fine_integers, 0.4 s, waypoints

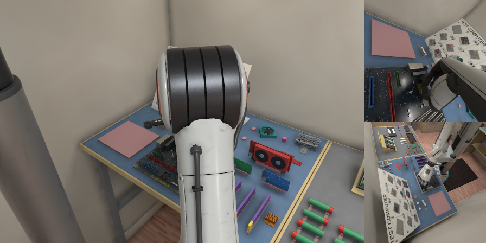R 406 529 33, 8 -5 -100, 52 85 0, 0, tips 24 56 155, 26 75 157, 9 61 105, -14 57 94, -30 56 85. Base. Camera -50 -97 667, 49 67 -56, 79 -61 -4
40599,52905,3252,8289,29400,-342,0,2425,5553,15533,2632,7498,15739,932,6139,10514,-1412,5705,9358,-3050,5563,8492,0,0,0

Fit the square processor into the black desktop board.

40642,52886,3453,8323,29424,-309,0,2522,5906,15293,2658,7208,15553,932,6090,10065,-1412,5706,8958,-2950,5563,8092,-3,19,-1
